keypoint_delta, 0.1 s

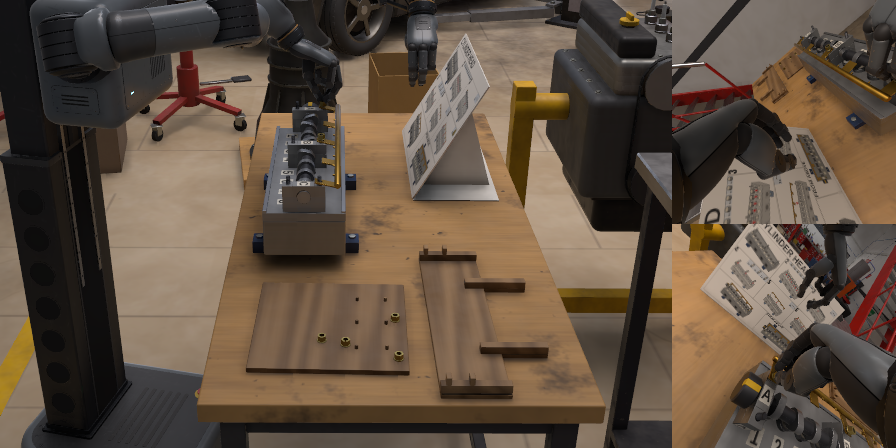R -29 667 1975, 5 100 -9, 100 -5 0, 0, tips 17 40 122, 24 54 124, 6 55 124, -13 42 58. L 180 630 1996, 1 100 0, -2 0 100, 20, tips 17 -29 123, 25 -65 125, 6 -65 124, -13 -40 67. Base. Camera 865, 0 45 89, 100 0 0

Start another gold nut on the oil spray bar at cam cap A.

R500502500487500500513499500t500490501i501510501m500509501r500498506 L500500500501501505501501496t500500500i500501499m500501500r500500499 B500500500
